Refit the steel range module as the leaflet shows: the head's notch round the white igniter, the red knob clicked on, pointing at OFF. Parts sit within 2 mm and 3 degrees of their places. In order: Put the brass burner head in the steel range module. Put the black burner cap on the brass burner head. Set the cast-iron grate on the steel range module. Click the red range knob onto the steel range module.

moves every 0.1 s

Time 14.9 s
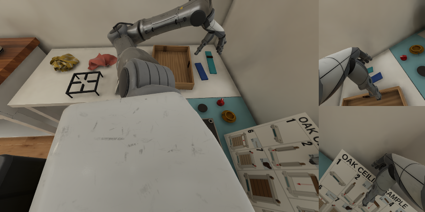C559 R622582258500600500599500515104t509490633i525612635m507613635r489613631e611537168 L562581380500600500401500485104t509510633i525388635m507387635r489387631e456565379 E581559

R499499499 L499499499
E492500
E470501
E439503
E406504
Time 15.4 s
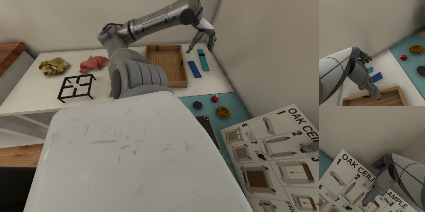C559 R619582271500600500597500525104t509490633i525612635m507613635r489613631e617537181 L546581386500600500403500475104t509510633i525388635m507387635r489387631e441565374 E575559

E378505
E360506
E351506
E355506
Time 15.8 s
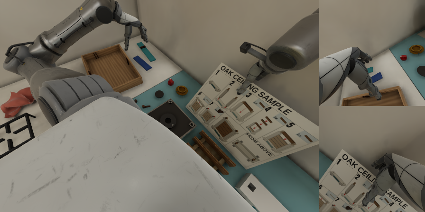C560 R579582331500600500568500573104t509490633i525612635m507613635r489613631e627536254 L456581389500600500432500427104t509510633i525388635m507387635r489387631e374565322 E542561

E369505
E394504
E428503
hold
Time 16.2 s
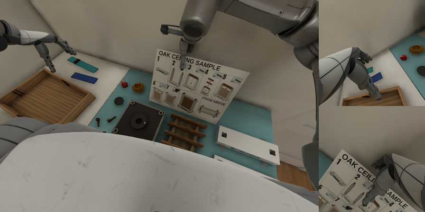C561 R522582359500600500524500597104t509490633i525612635m507613635r489613631e601536314 L386581350500600500476500403104t509510633i525388635m507387635r489387631e346564252 E513562

hold
hold
hold
hold
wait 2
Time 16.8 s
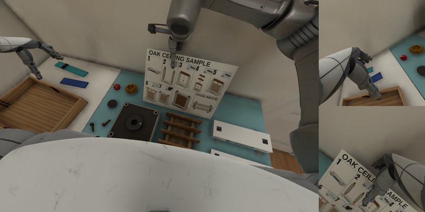C562 R515581360500600500519500598104t509490633i525612635m507613635r489613631e596536320 L380581344500600500481500402104t509510633i525388635m507387635r489387631e346564243 E510562

R501497499 L501497498
R501491499e499493500 L501491498e500492501
R501483498e499485500 L501482499e500483501
R501477498e499478500 L501476499e500476502
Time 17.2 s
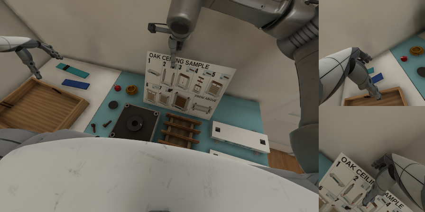C562 R515581360500600500519500598104t509490633i525612635m507613635r489613631e597537320 L380580344500600500481500402104t509510633i525388635m507387635r489387631e346566243 E510562

R501474498e499476500 L501473498e499475502
R501475499e499478500 L501475498e499477503
R501479499e499482500 L501479499e500481502
R501482499e499483501 L501481500e500481501
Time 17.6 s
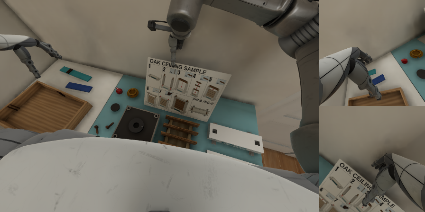C562 R515580360500600500519500598104t509490633i525612635m507613635r489613631e596536320 L380579344500600500481500402104t509510633i525388635m507387635r489387631e346565244 E510562

R501486499e499485501 L501486499e501482499
L501493498
hold
hold
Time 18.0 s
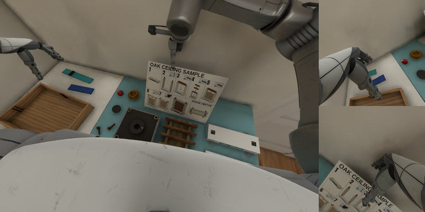C561 R515582360500600500519500598104t509490633i525612635m507613635r489613631e597537320 L380581344500600500481500402104t509510633i525388635m507387635r489387631e346565243 E510562

hold
hold
B499501500
B494505502
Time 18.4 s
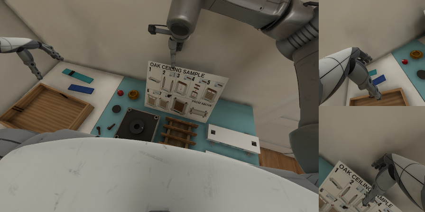C562 R515582360500600500519500598104t509490633i525612635m507613635r489613631e596537320 L380581344500600500481500402104t509510633i525388635m507387635r489387631e346565243 E510562

B486512506
B477519509
B468526512
B461532515
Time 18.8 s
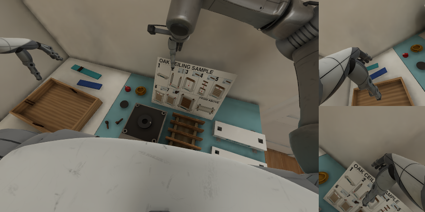C562 R515582359500600500519500598104t509490633i525612635m507613635r489613631e598536320 L380581343500600500481500402104t509510633i525388635m507387635r489387631e347565244 E510562

B456537517
B452539519
B450541519
B451540519
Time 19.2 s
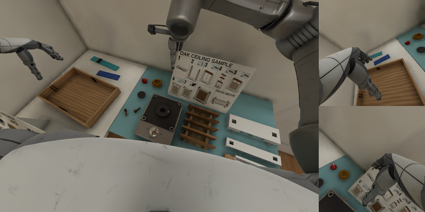C562 R515582360500600500519500598104t509490633i525612635m507613635r489613631e600536321 L380581344500600500481500402104t509510633i525388635m507387635r489387631e349565246 E510562

B454538518
B458534517
B464530514
B472524511
